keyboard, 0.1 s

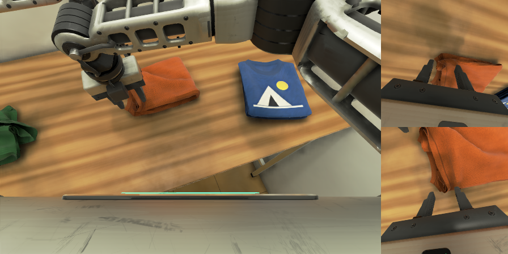R -155 376 270, 5 99 13, 94 -9 32, 48. L -211 386 403, 15 98 -8, 94 -12 32, 52. Base. Head 0 63. Camera 1242, 0 89 45, 100 0 0

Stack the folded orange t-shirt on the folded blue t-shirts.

R> f5 k1 l1 z4 L> f6 s1
